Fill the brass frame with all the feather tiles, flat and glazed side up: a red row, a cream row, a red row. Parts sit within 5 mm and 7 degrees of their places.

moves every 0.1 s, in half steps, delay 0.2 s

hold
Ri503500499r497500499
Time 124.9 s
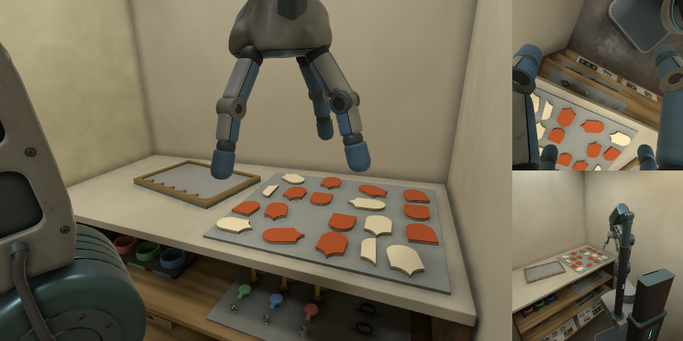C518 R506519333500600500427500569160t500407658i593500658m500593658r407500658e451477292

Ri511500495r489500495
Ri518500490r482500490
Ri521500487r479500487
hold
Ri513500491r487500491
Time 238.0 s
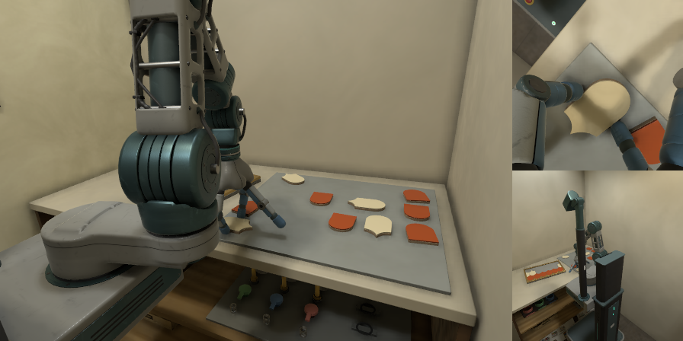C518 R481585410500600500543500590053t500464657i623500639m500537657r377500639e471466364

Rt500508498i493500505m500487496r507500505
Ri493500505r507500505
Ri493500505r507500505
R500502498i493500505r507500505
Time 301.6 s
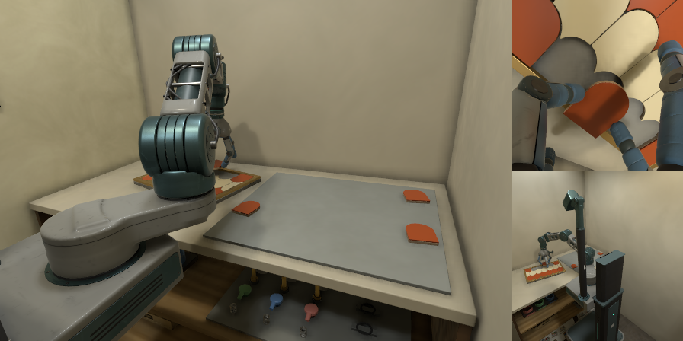C518 R454576509491599505419490558051t500466657i598500656m500536657r402500656e461494438

R443514544504504503500e468534537
R466516526504504501500
R487510512
R495502505
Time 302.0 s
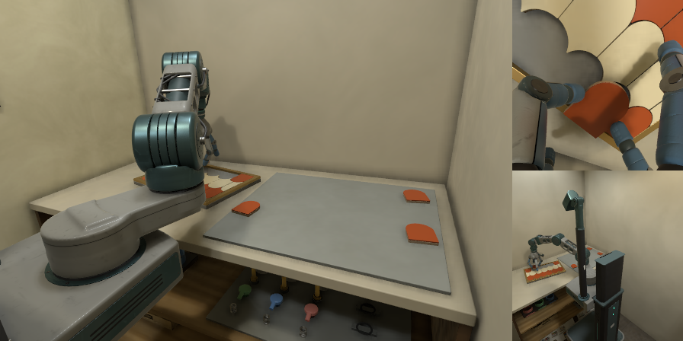C518 R438580521490599506422489561051t500466657i598500656m500536657r402500656e453501447

hold
hold
R498502498
R496506497500500502500
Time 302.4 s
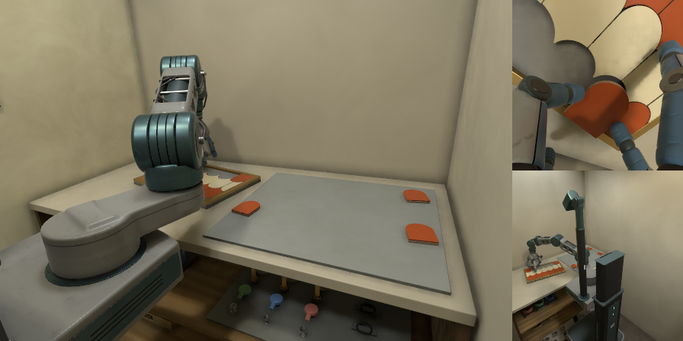C518 R437580522490599507422488561051t500466657i598500656m500536657r402500656e452501447

R498508498
R500510498
R502506498
R504504499
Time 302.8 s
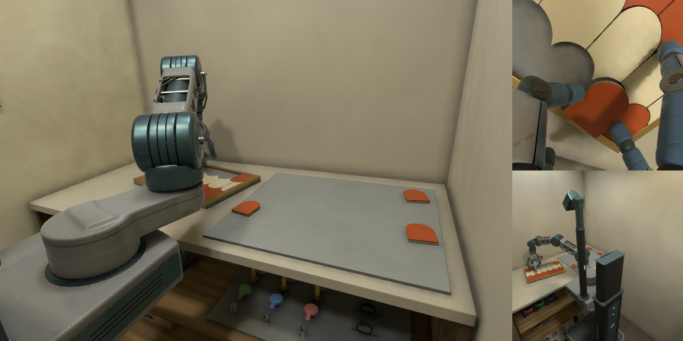C518 R437581521490599507422488561051t500466657i598500656m500536657r402500656e452501447

R504504499
R500508500
R498506500
R498504500
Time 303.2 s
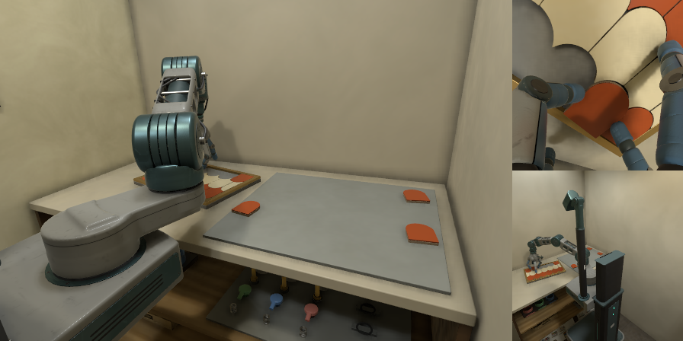C518 R437583521490599507422487561051t500466657i598500656m500536657r402500656e453502447

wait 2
Rt500504499m500493498
Rt500499500m500499500
Rt500498500m500502500
Rt500496500m500504500
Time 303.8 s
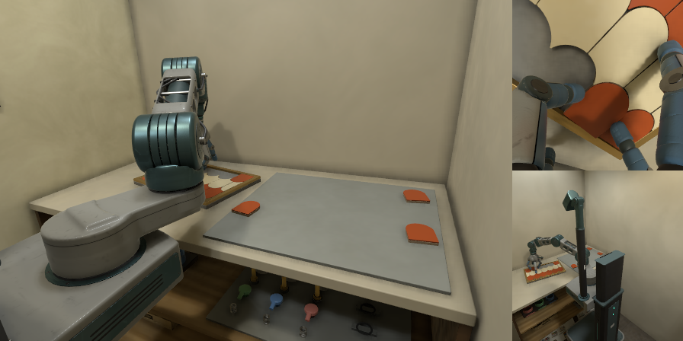C518 R437583521490599507422488561051t500466657i598500656m500537657r402500656e453502447

Rt500492500i506500497m500506500r493500496
Rt500491500i513500493m500504500r485500491
Rt500492500i523500484r485500491
Rt500494501i518500487r486500491
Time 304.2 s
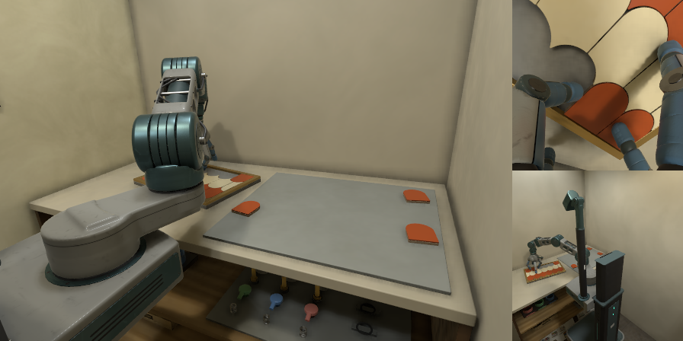C518 R437583521490599507422488561061t500461657i600500655m500541657r400500654e453502447

R500500498t500495501i512500491r489500492
R500496498i507500494r490500493
R500490500t500497501r492500494
R500478500t500501500r495500495
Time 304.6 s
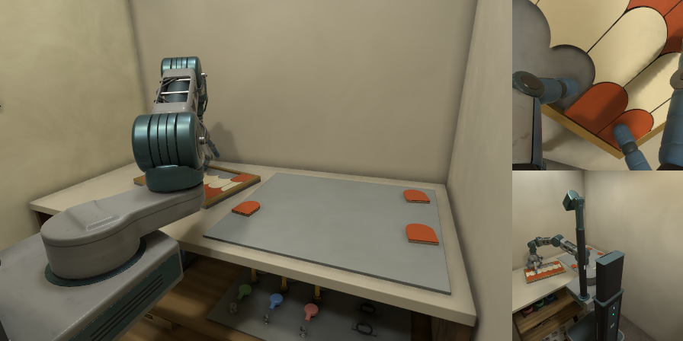C518 R437583521490599507422488561067t500455657i620500642m500542657r383500644e453502447

R503470494498500500500t500503500
R512472482t500504500i501500499
R524478460498498498500
R540486432
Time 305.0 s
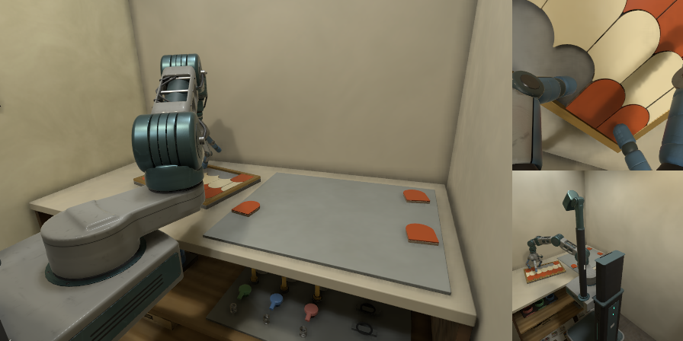C518 R438578520490599506422488561067t500455658i623500639m500542657r377500639e453499445

R552492410498498498500
R562496394496498497500
R567498385497498495500
R568498381497498495500
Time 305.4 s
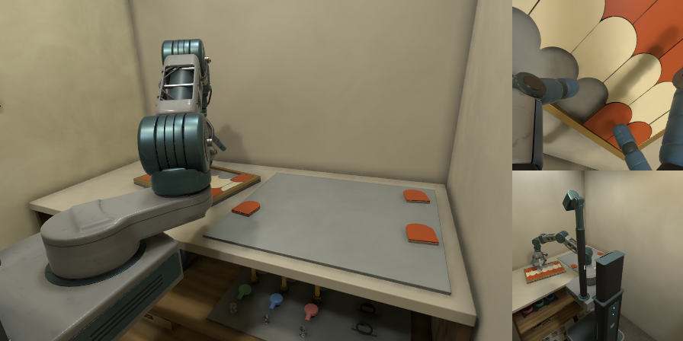C518 R447576505492599506421490560065t500458658i624500638m500542657r376500639e461489430

R568500381494496497500
R568500383494496497500e533466405
R568500383495498495500
R568498381
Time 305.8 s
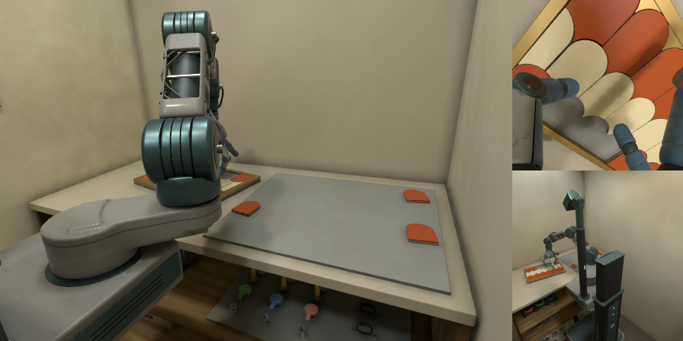C518 R461576479494600504419493559065t500458658i624500638m500542657r376500639e468479409

R568500383494498497500
R570500383494496497500
R564502390497498495500
R556508401497498495500
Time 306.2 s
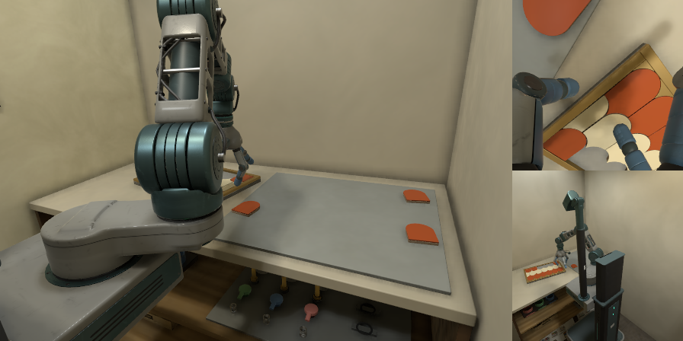C518 R478576451498600502418497557065t500458658i624500638m500542657r376500639e473473388

R546514423
R530518451
R516516472496500499500
hold
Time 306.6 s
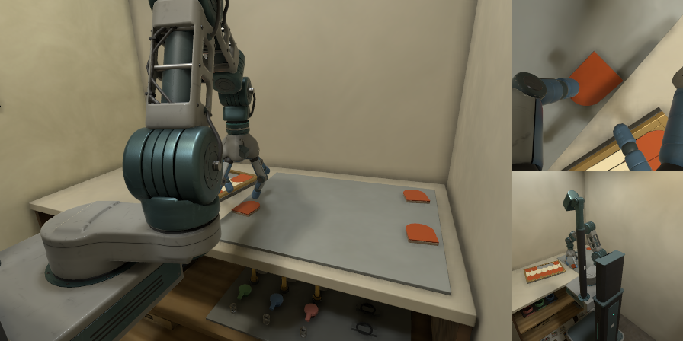C518 R487578435499600501418499557065t500458658i624500638m500542657r376500639e475470377

hold
hold
R502514502t500503499m500497499
R502530502t500506498i498500502m500492498r502500501
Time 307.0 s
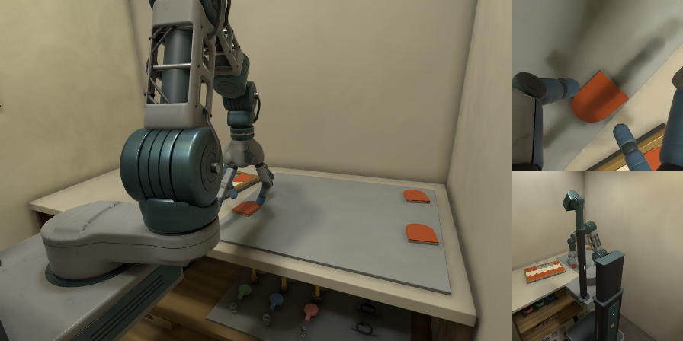C518 R488580432500600500417500556065t500458658i624500638m500542657r376500639e475470377

R500532500t500502500i500500499m500498500r500500499
R500526500500500498500t500504499i499500501m500495499r501500501
R500514500t500500501i501500499m500500501r499500499
Rt500499501m500502501r499500499
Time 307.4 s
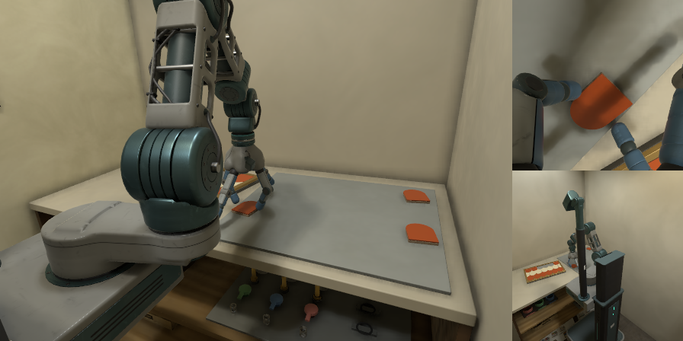C518 R489585433500600500417500556057t500461657i623500639m500538656r377500639e476472381

Rt500498501
hold
Rt500504500m500498501
Rm500497501
hold
Rt500499500m500499500
Rt500503499m500496499r501500501
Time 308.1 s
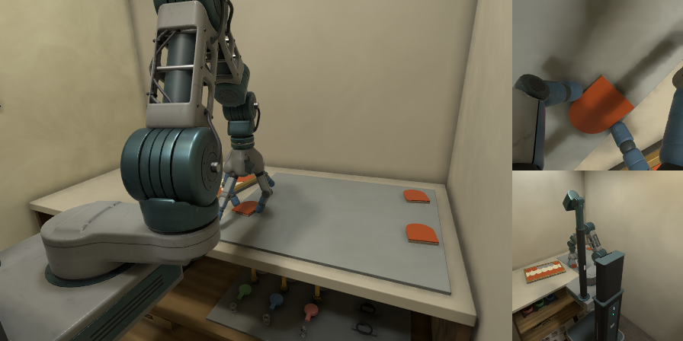C518 R489585433500600500417500556054t500464658i624500638m500537657r376500638e476472381

R500506498t500506498i497500503m500491497r503500503
Rt500509497i493500506m500488496r507500506
Ri493500506r507500506
Rt500507498i493500506r507500506
Ri493500505r507500505
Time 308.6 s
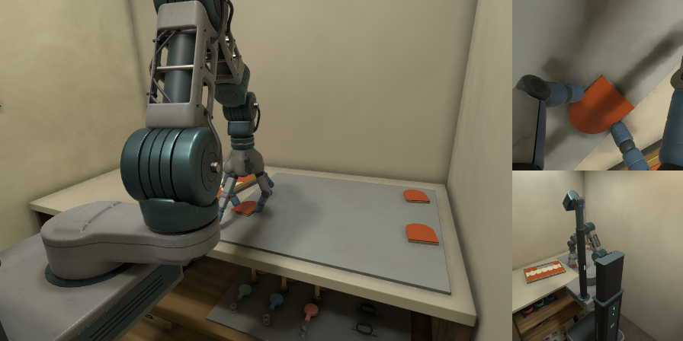C518 R488586433500600500417500556051t500465657i619500643m500536657r381500643e476472381

R500502498i493500505r507500505
R500490498i493500505r507500505
R500474500498502500500i493500505r507500505
R496462509500510500500i493500504r507500505
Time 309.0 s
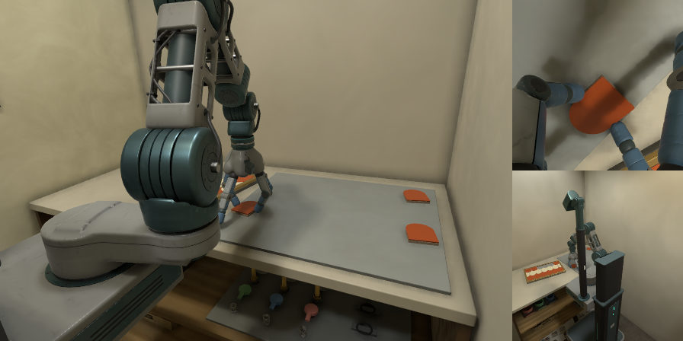C518 R488584432500600500418500557051t500465657i610500649m500536657r390500649e476472380

R490460520500522500500i496500502r504500503
R482470539498542498500i499500500r501500500
R473482556498562498500i497500502r497500498e493512537
R464494570496580499500i495500503e493520558
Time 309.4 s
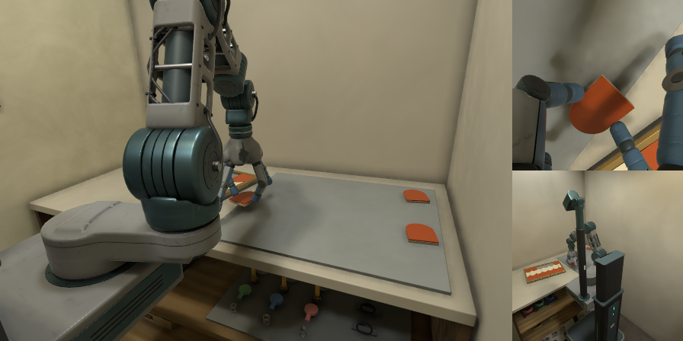C518 R487577437501600500429501570051t500465657i605500652m500536657r394500652e474470380

R460498578496590499500e491520567
R459500584498594500500i498500501
R459500584498596500500
R460500582498596500500
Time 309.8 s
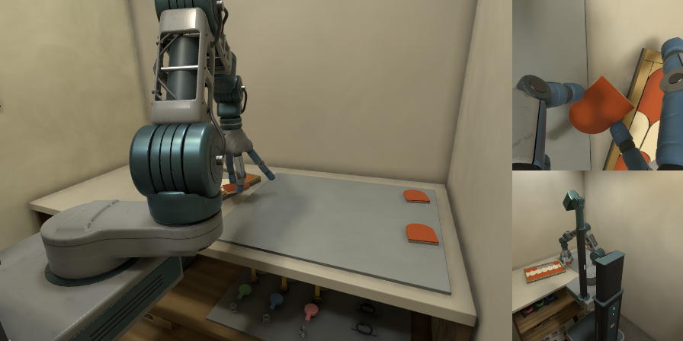C518 R478577453501600496485504599051t500465657i601500655m500536657r392500651e472474394

R459502584498596502500
R457500583498596502500
R460500582498594502500
R460500582498594502500e489532565
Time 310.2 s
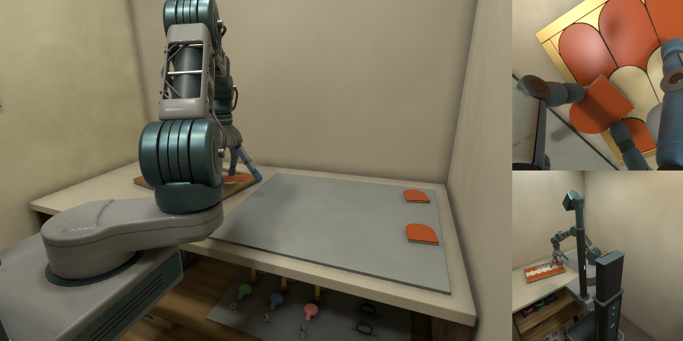C518 R469577471497600494554506584051t500465657i601500654m500536657r392500651e470479410

R460500582499596504500
R460500580501596504500
R460500582501596504500
R459500584502596502500
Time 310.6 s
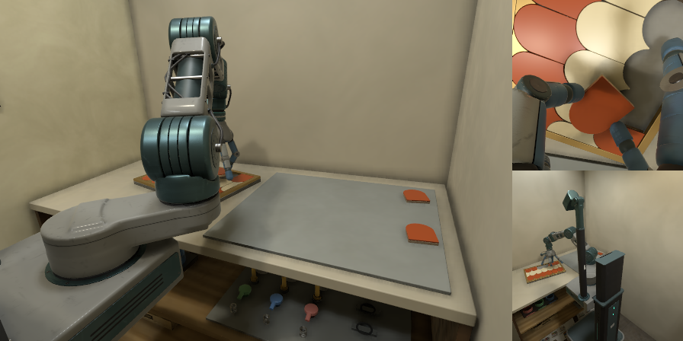C518 R459577491491600497597509520051t500465657i601500654m500536657r392500651e467485424

R460500580502594502500
R463504572502584502500
R468508561504572503500
R477514544504552503500e485520524
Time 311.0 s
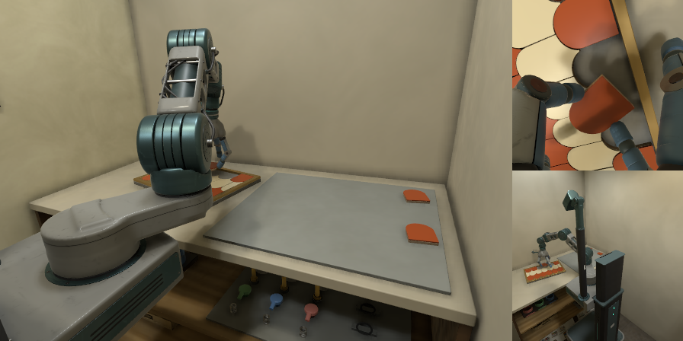C518 R452577506490599503592510463051t500465657i601500654m500536657r392500651e461489436

R487514526502532500500
R496510511502516500500
R499504504
hold
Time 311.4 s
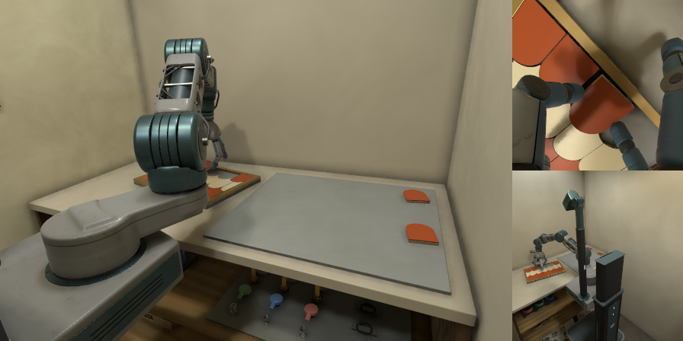C518 R448580513490599506578512439051t500465657i601500654m500536657r392500651e458492440

hold
R496502499
R492506500
R494510499
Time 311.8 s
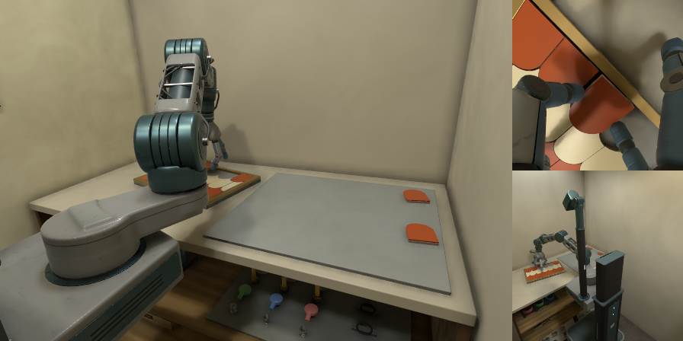C518 R448580513490599507578512439051t500465657i601500654m500536657r392500651e458492440

R498510500
R502506498
R504502499
R504504499
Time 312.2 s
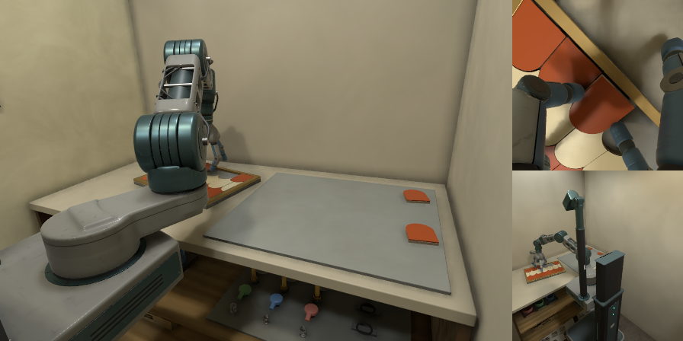C518 R448582513490599507578512439051t500465657i601500654m500536657r392500651e458493440

R502508500
R500508500
hold
R498500498
